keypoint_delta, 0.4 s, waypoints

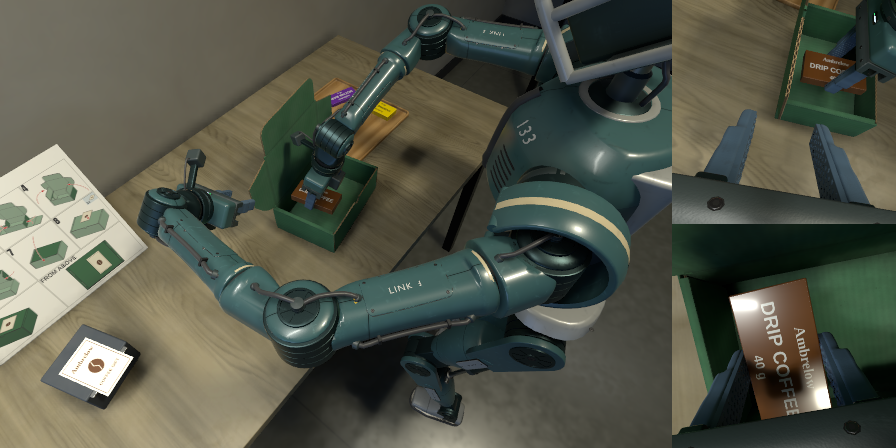R -63 766 631, -24 97 11, 44 0 90, 55. L -210 644 519, 32 68 66, 89 1 -45, 45. Base. Camera 863, -2 81 58, 100 2 0

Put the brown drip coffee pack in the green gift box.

R500556500503500501499501493 L500500500 B500500500
